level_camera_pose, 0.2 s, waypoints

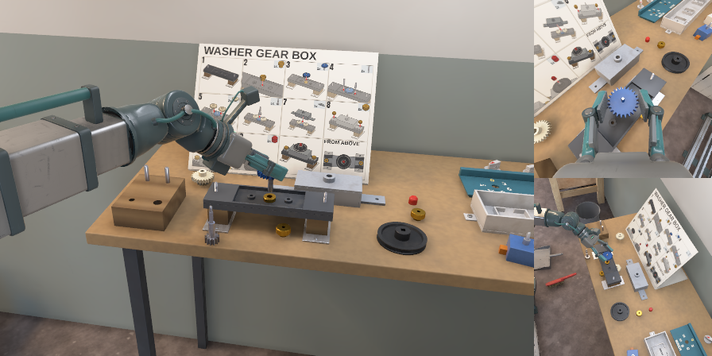R 13 383 765, 68 57 46, 56 0 -83, 50. Camera 507, 1 47 88, 100 -2 0
R503596441568557546556500417050

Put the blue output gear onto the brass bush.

R503597441568557546556500417041
